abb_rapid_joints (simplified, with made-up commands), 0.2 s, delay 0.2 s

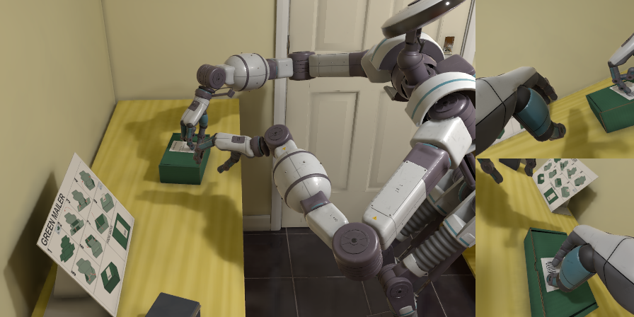R joints 90 52 -56 94 79 -62 -10, 809 -245 893, 1 1 -100, 71 70 1, 8, tips 22 38 153, 24 78 154, 9 54 93. L joints 86 41 -67 124 4 -69 78, 756 9 965, 54 -24 -81, -83 5 -56, 60, tips 21 -18 153, 30 -98 154, 6 -99 154. Torso joints 392. Base. Camera 765 1513 1902, -5 -85 -52, -100 7 -1
T_ROB_R: MoveAbsJ [90.1,51.9,-56.4,94.4,78.8,-62.5,-10.0], v10, fine, tool0;
T_ROB_R: g_MoveTo 7.6;
T_ROB_R: Set_thumb [21.5,37.8,153.3];
T_ROB_R: Set_index [23.5,77.6,154.5];
T_ROB_R: Set_middle [8.9,54.0,92.9];
T_ROB_L: MoveAbsJ [86.4,40.8,-67.1,124.1,3.8,-68.7,78.0], v10, fine, tool0;
T_ROB_L: g_MoveTo 59.5;
T_ROB_L: Set_thumb [20.9,-18.2,153.0];
T_ROB_L: Set_index [29.6,-97.7,154.4];
T_ROB_L: Set_middle [6.0,-98.6,154.3];
Set_torso [392.1];
Set_base [0.0,0.0,0.0];

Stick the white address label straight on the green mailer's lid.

T_ROB_R: MoveAbsJ [92.9,54.1,-54.5,95.2,81.9,-66.8,-10.7], v300, fine, tool0;
T_ROB_R: g_MoveTo 27.0;
T_ROB_R: Set_thumb [21.7,23.7,153.4];
T_ROB_R: Set_index [21.3,93.2,154.6];
T_ROB_R: Set_middle [8.4,54.0,92.2];
T_ROB_L: MoveAbsJ [86.3,40.8,-67.1,124.2,3.7,-68.8,78.0], v10, fine, tool0;
T_ROB_L: g_MoveTo 59.7;
T_ROB_L: Set_thumb [21.0,-18.2,153.0];
T_ROB_L: Set_index [29.6,-97.6,154.4];
T_ROB_L: Set_middle [6.0,-98.0,154.3];
Set_base [0.1,0.1,0.0];
